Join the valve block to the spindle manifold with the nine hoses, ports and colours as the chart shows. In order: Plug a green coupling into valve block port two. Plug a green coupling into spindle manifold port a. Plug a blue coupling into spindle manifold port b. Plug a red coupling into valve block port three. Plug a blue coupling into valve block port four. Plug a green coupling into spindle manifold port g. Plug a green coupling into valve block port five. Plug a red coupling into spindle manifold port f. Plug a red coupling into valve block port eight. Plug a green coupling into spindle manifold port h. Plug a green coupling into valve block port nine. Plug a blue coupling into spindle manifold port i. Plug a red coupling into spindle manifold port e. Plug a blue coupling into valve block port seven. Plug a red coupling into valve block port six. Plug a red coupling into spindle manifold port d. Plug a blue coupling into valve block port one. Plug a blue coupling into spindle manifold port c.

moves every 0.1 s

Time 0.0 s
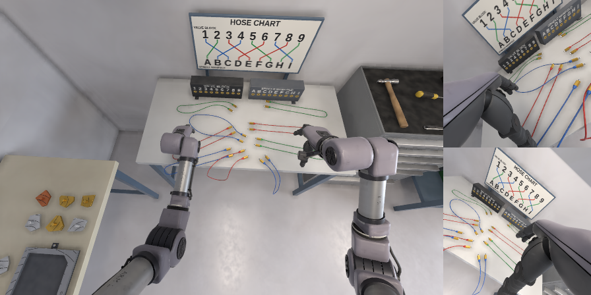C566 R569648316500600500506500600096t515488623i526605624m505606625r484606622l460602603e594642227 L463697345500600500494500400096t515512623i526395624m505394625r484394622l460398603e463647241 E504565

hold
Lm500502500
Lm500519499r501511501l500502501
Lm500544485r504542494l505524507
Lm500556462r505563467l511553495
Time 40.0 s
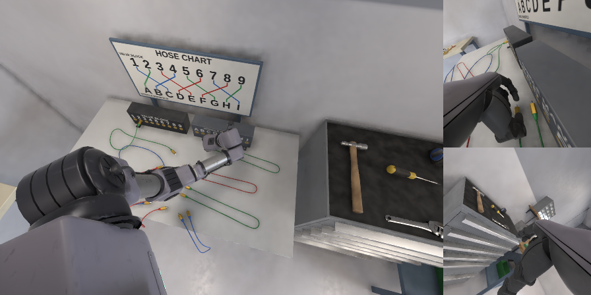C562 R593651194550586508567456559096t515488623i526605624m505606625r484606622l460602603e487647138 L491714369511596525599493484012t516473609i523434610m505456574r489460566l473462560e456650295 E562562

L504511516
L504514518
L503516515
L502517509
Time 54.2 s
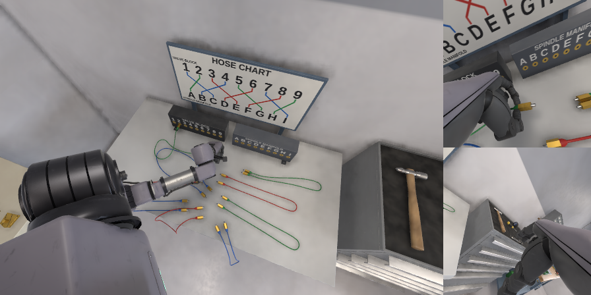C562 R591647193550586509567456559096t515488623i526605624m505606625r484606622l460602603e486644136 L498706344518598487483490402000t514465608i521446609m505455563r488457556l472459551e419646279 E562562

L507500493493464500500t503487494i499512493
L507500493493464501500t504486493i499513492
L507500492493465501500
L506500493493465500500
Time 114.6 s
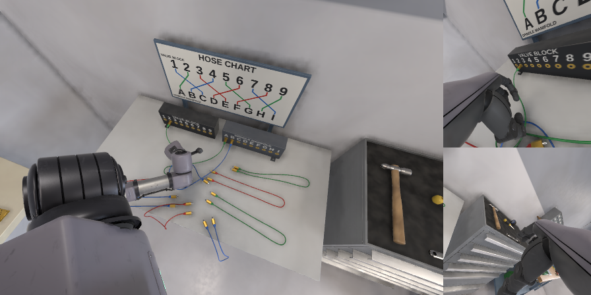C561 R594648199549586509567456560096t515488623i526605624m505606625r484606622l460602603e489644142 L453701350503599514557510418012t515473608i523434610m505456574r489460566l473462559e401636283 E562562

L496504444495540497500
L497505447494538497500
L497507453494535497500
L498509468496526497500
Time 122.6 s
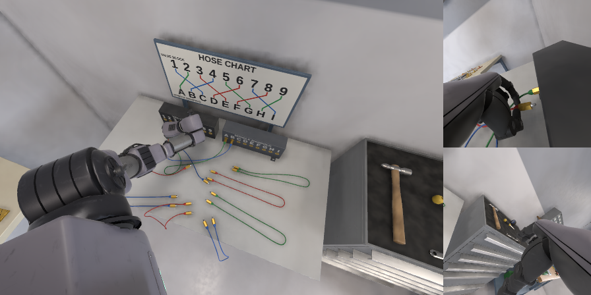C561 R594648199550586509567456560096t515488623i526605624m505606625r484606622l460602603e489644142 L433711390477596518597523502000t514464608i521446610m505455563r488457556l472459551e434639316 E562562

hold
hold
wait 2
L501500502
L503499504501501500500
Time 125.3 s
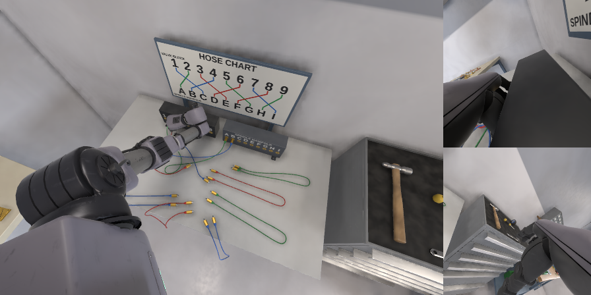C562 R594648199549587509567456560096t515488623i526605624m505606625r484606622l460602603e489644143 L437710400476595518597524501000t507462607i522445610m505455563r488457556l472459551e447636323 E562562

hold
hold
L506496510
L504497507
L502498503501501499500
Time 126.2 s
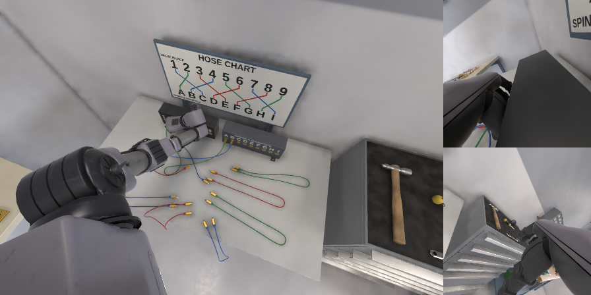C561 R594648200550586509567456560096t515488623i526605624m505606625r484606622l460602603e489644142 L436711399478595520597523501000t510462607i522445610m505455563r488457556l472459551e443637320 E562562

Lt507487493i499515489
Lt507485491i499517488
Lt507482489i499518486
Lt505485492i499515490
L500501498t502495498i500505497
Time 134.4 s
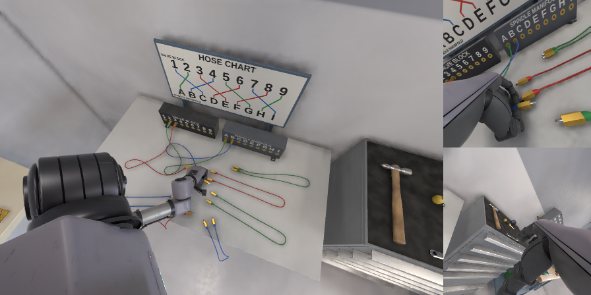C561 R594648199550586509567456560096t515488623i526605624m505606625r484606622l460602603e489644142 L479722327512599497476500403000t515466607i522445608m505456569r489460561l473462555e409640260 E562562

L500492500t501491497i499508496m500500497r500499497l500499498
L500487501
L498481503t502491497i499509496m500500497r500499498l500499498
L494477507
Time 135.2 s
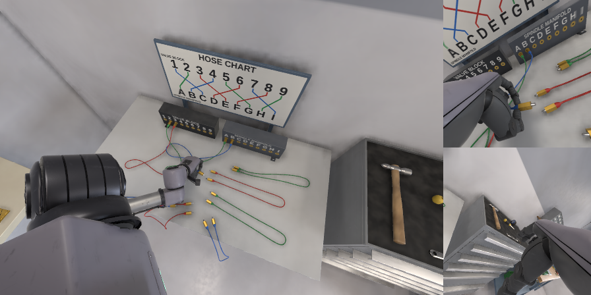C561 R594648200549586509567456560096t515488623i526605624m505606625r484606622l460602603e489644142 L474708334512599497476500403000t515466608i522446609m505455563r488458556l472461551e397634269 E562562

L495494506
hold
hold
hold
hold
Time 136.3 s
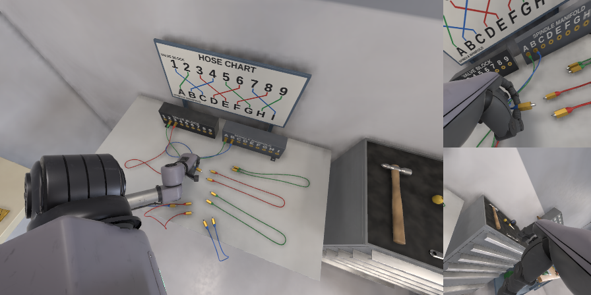C561 R594647199550586509567456560096t515488623i526605624m505606625r484606622l460602603e489644142 L471706337512599500484501401000t515465608i522446609m505455563r488457556l472460551e395632272 E562562

L483501516504477501500
L479501520504470502500
L478501521505467502500
L477501522506466502500
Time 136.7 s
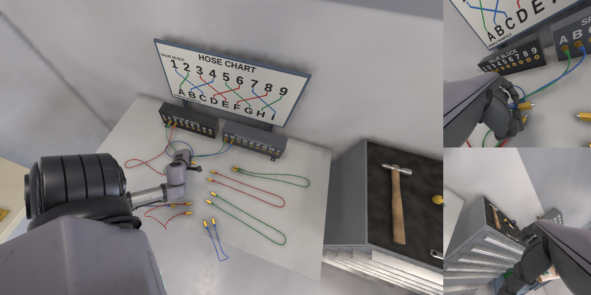C561 R594647199550586509567456560096t515488623i526605624m505606625r484606622l460602603e489644142 L462707346508599510527508404000t515465608i521446609m505455563r488457556l472460551e399635273 E562562

L476501523506465502500
L476500524506464502500
L476501526506463502500
L475501526505462503500
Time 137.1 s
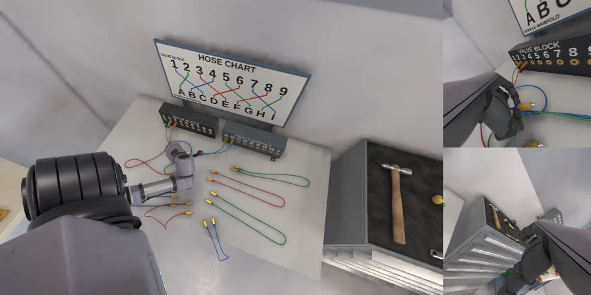C561 R594647199550586509567456560096t515488623i526605624m505606625r484606622l460602603e489644142 L453707354500598519565514425000t515465608i521446609m505455563r488457556l472460551e406639280 E562562

L476501525505464503500
L477500524505465502500
L478501524505466502500
L479502526505466502500
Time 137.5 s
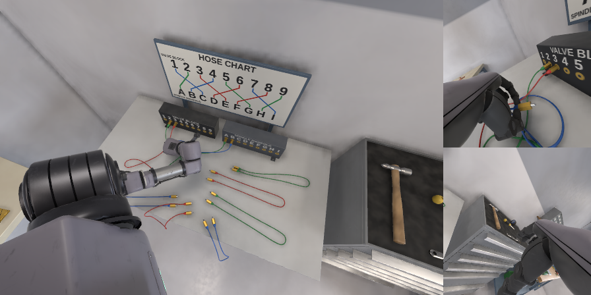C561 R594648199550586509567456560096t515488623i526605624m505606625r484606622l460602603e489644142 L442708366486596523594521472000t515465608i521446609m505455563r488457556l472460551e414641293 E562562

L483502528504469502500
L490503529503477502500
L497505529502486502500
L503506527501493501500
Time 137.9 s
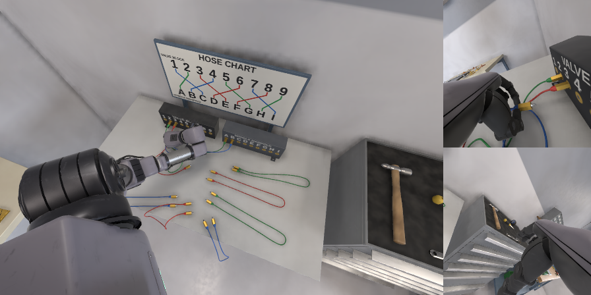C561 R594648199550586509567456560096t515488623i526605624m505606625r484606622l460602603e489644142 L438710377477595522597523501000t515465608i521446609m505455563r488457556l472460551e426642306 E562562

L507505527
L508503524
L508502520
L505501513
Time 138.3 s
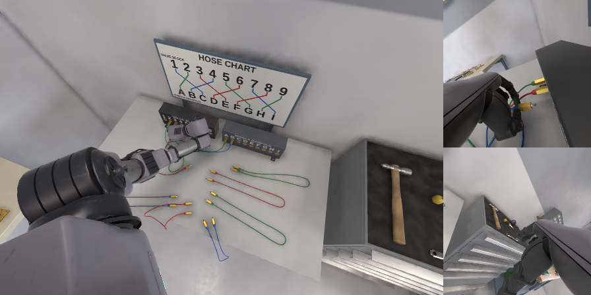C561 R594648199550586509567456560096t515488623i526605624m505606625r484606622l460602603e489644142 L441711387477595521597523502000t515465608i521446609m505455563r488457556l472460551e436641312 E562562

L503501508
hold
hold
hold
hold
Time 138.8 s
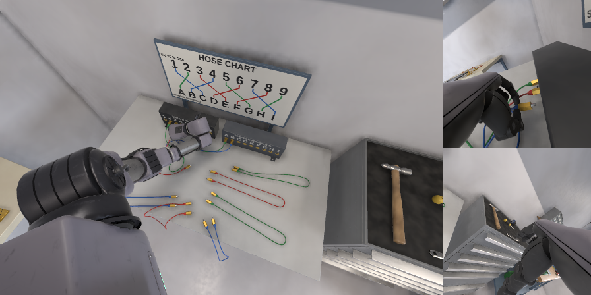C561 R594648199550586509567456560096t515488623i526605624m505606625r484606622l460602603e489644142 L441711388477595522597523502000t515465608i521446609m505455563r488457556l472460551e438641313 E562562

L501499502
L502499505499501500500
L503499508
L503499509500501499500
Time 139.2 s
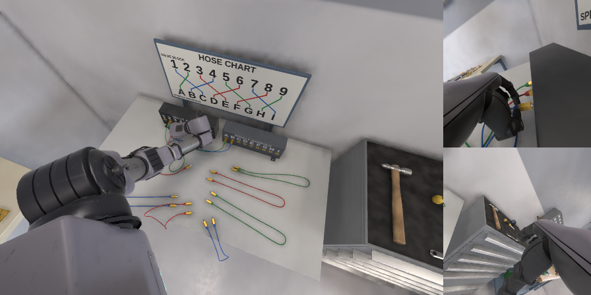C561 R594648199550586509567456560096t515488623i526605624m505606625r484606622l460602603e489644142 L442711390477595521597523501000t515465608i521446609m505455563r488457556l472460551e440641314 E562562

L503500509500501499500
L503500509
L504499509
L504498509
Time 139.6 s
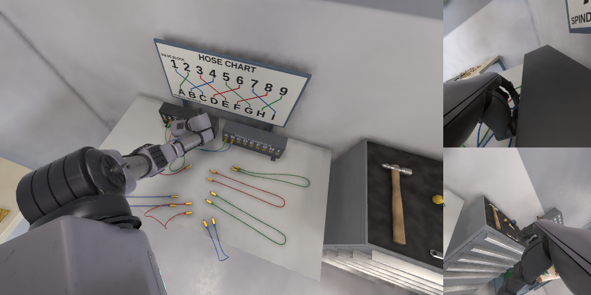C561 R594648199550586509567456560096t515488623i526605624m505606625r484606622l460602603e489644142 L443711393478595521597523500000t514465607i521446609m505455563r488457556l472460551e443640317 E562562

L504498508
L505498508
Lt506486494
L504498506
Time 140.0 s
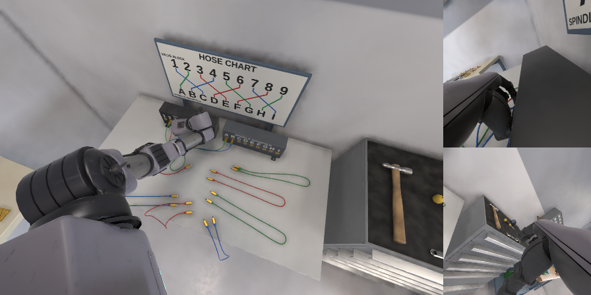C562 R594648199549586509567456560096t515488623i526605624m505606625r484606622l460602603e489644142 L444711394478595521597523500000t514464607i522446609m505455563r488457556l472460551e445639318 E562562

hold
hold
L504497507t507482490i499519486
L505497509t507481489i499520485
L507496512t507480489
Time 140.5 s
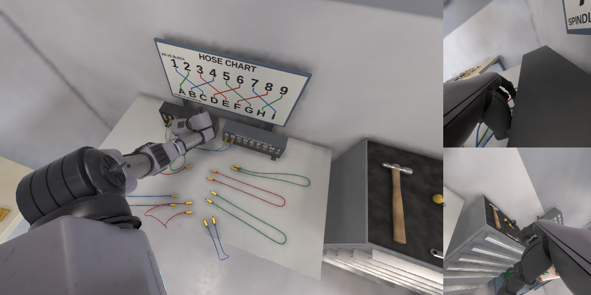C562 R594648199549586509567456560096t515488623i526605624m505606625r484606622l460602603e489644143 L444711394477595520597523500000t514464607i522446609m505455563r488457556l472460551e446639318 E562562

L509496514
L510495517t505481490
L509495516
L509494517
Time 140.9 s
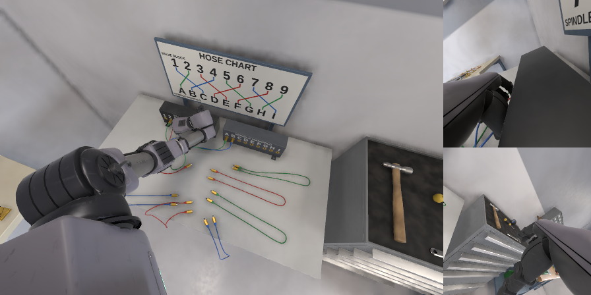C562 R590649197549587508567456559096t515488623i526605624m505606625r484606622l460602603e486645142 L442712395477595520597523501000t513463607i522445609m505455563r488457556l472460551e446639319 E562562

L510494518
hold
hold
hold
hold
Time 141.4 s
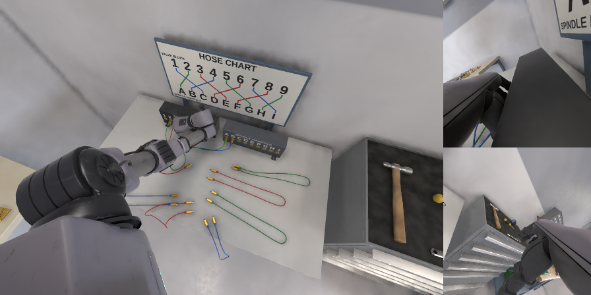C562 R590649197549587508567456559096t515488623i526605624m505606625r484606622l460602603e486645142 L442712397477595520597523500000t507462607i522445610m505455563r488457556l472460551e448639320 E562562

L507496509
L505497506
L503499502
L500500498
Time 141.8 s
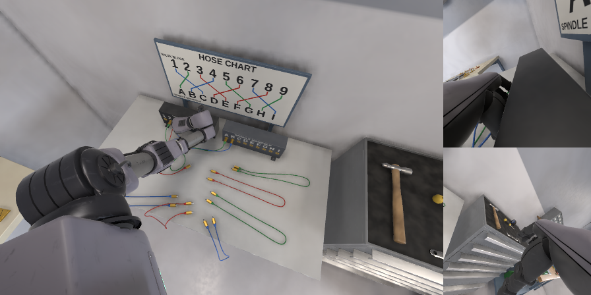C561 R594648199549586509567456560096t515488623i526605624m505606625r484606622l460602603e489644142 L445710397478595521597523500000t508462607i522445610m505455563r488457556l472460551e449638320 E562562

L499501495
L499502494
L499503495
hold
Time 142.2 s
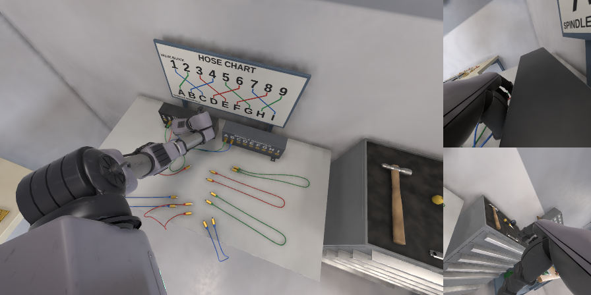C561 R594648200550586509567455560096t515488623i526605624m505606625r484606622l460602603e489644142 L444711396478595522597522500000t511463608i522445610m505455563r488457556l472460551e446639318 E562562

L499502496t507482489
hold
hold
L499502498t505486492i499516489
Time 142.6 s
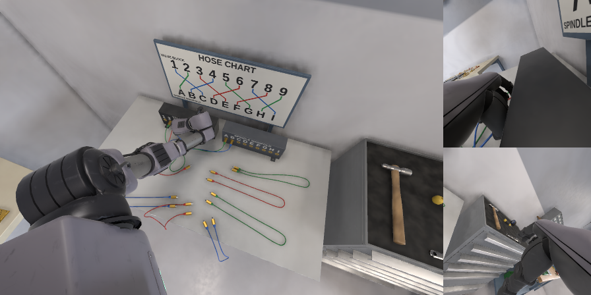C561 R594648200550586509567455560096t515488623i526605624m505606625r484606622l460602603e489644142 L444711396478595522597522500000t510463608i522445610m505455563r488457556l472460551e446639318 E562562

L500501499t502495498i500506497
Lt501500500i500499500
L500501499t501501500
Li500499500
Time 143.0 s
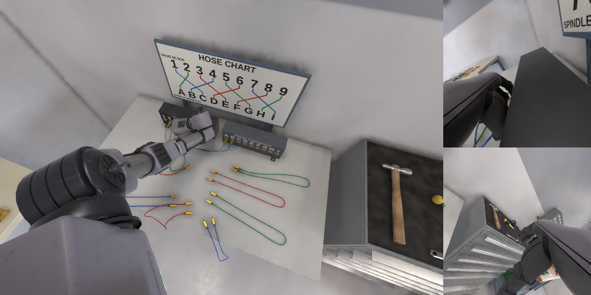C561 R594648199550586509567456560096t515488623i526605624m505606625r484606622l460602603e489644142 L444711396478595521597522500000t510464608i522444610m505455563r488457556l472460551e446639318 E562562

Lt500501500i500499500
Lt500503500i500497500
Lt502506500i501493499m500501503r500501503l500501502
Rm500496500 Lt504506500m500501507r500501505l500501504
Rm500476497r501484501l501495502 Lt504503500i500497499m500502507r500501505l500501504
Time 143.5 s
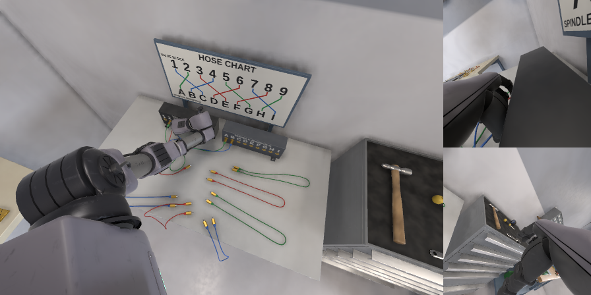C561 R594648199550586509567456560096t515488623i526605624m505606625r484606622l460602603e489644142 L444711396478595521597522500005t511468608i522439610m505456564r488458558l472460552e447639318 E562562

Rm500449480r504456492l506472506 Lt503499501m500500506r500501505l500501505
Ri500499500m500444456r505438465l512443491 Li500501500m500500505r500501505
Rm500465456r503452448l511442462 Li500501500r500501504l500501503
Rm500487472r501477457l506466453 Ll500501502
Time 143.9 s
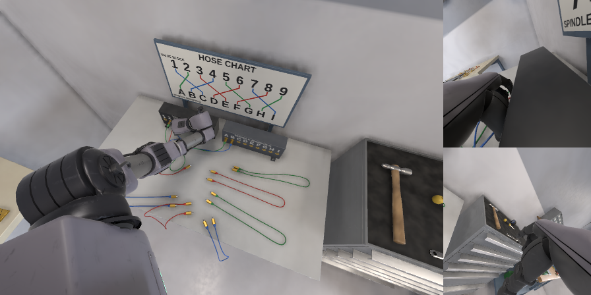C561 R594648199550586509567456560072t515488623i526604625m505546586r489543590l472546595e489644142 L444711396478595521597522500006t515469609i522438609m505457573r489459565l473461558e447639318 E562562

Rr500496479l501492468 Lm500500501r500501501
Rm500499495r500499493l499502488
Rr500501495l500500495
Rr500501497 L500498499t501500499
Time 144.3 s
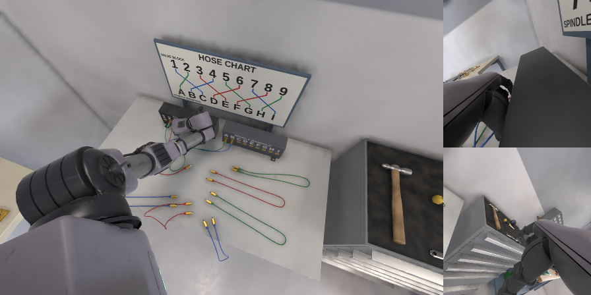C561 R594648199550586509567456560071t515488623i526604624m505544575r489539568l473538561e489644142 L444711396478595521597522500006t515469609i522438609m505457574r489460566l473462559e447639318 E562562

Rt500501500i500496501 L501495498
Rt500504501i499491501 L500490495t501500500
Rt500507501i499489501 L499484491t500502500i500499500
Rt500510501i499489500 L501478484500502501500t500504500i501496500
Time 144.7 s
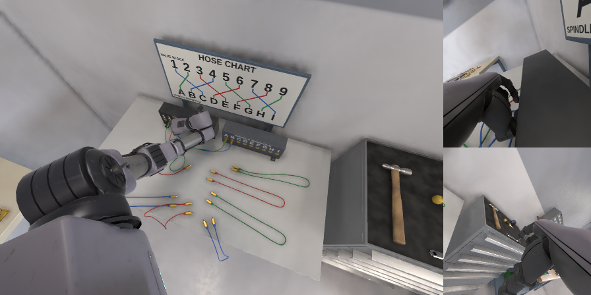C561 R594648199550586509567456560063t515491624i525596626m505544574r489540566l473537559e489644142 L444707394478595521597522500006t516469608i522438609m505457574r489460566l473462559e441639317 E562562

Rt500511501i499490495 L504473478500506502500
Rt500511497i499489490 L512473475501513503500
Rt500511492i499490486 L519474474502520505500
Rt500511488i499490489 L531475473502528507500
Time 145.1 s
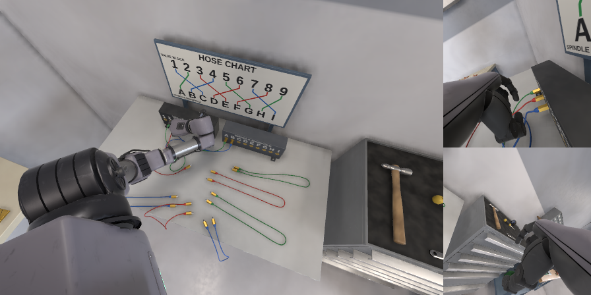C561 R594648199549586509567456560041t515506622i524581616m505544574r489540566l473537559e489644142 L449696384478594527595527484011t516472608i523434609m505457574r489460566l473462559e429641309 E562562

Rt500510487i499491494 L539475473503534509500
Rt500510491i499490498 L544475472503538510500
Rt500510495i499494499 L544475471504539510500
Rt500510498i500495499 L542476471504538509500
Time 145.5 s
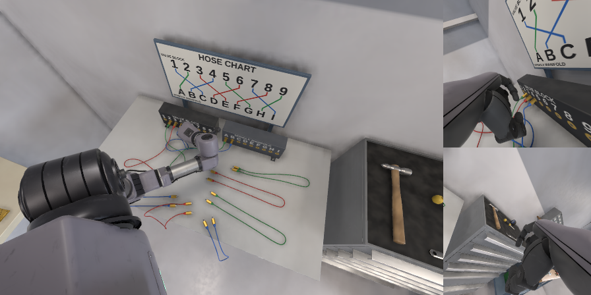C561 R594647199550586509567456560023t515519609i523570610m505544574r489540566l473537559e489644142 L466685374483590540571539442011t516472608i523434609m505457574r489460566l473462559e426646292 E562562

Rt500505500i500496500 L542475471504539509500
Rt500502500 L541475471504539510500
L541474471504540510500
Rt500502500 L539475471504540509500
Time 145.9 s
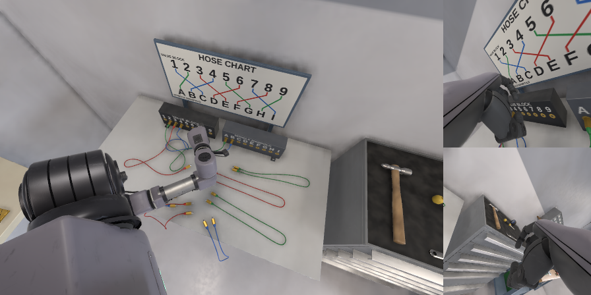C561 R594648199550586509567456560016t515524609i523566610m505544574r489540566l473537559e489644142 L483674362496586550526550417011t516472608i523434609m505457574r489460566l473462559e421647275 E562562

Rt500503500 L537475472504540509500
Rt500503499i499495498m500500499r500500499 L536475473503540509500
Rt500499500i500500499m500499500 L536475474503539509500
Rt500501500i500501500 L533476476503537508500
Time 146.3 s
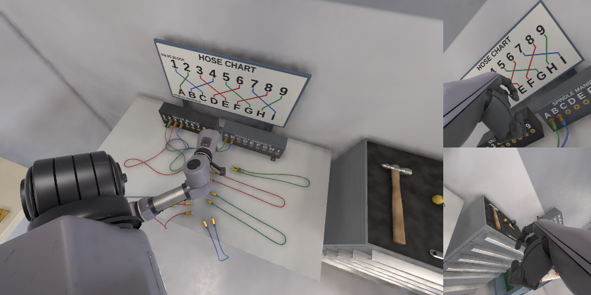C561 R594648199550586509567456560011t516527608i522563609m505544574r489540566l473537559e489644142 L498664351512585552473553420011t516472608i523434609m505457574r489460566l473462559e416644266 E562562

L530476478503536507500
Rt500501500r500500501 L528477480503535507500
Rm500501500 L529476480503535508500
L528477481503534507500
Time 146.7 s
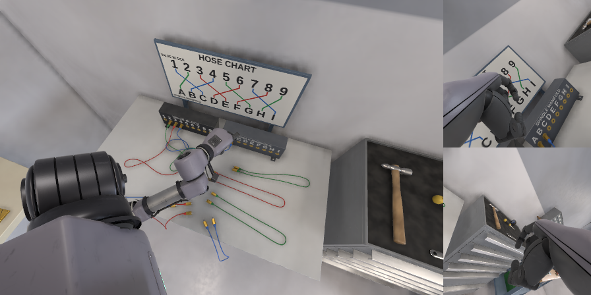C561 R594648199550586509567456560012t516527608i523566609m505543574r489540566l473537559e489644142 L511655343526585545433550445011t516472608i523434609m505457574r489460566l473462559e415644266 E562562

L525479482503531507500
L519484486502525505500
L514489490501517503500
L507494495500509502500
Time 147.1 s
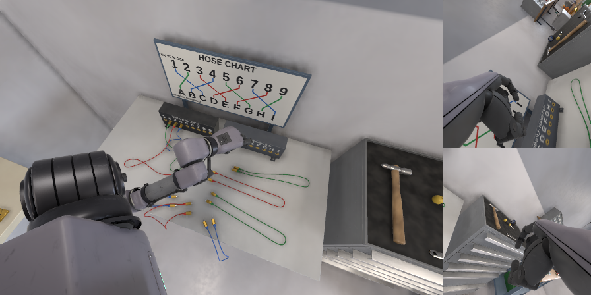C561 R594648199550586509567456560013t516527608i523566609m505544574r489540566l473537559e489644142 L519648336534586538415545474011t516472608i523434609m505457574r489460566l473462559e414644277 E562562

L503497498500504501500
hold
L500501500
hold
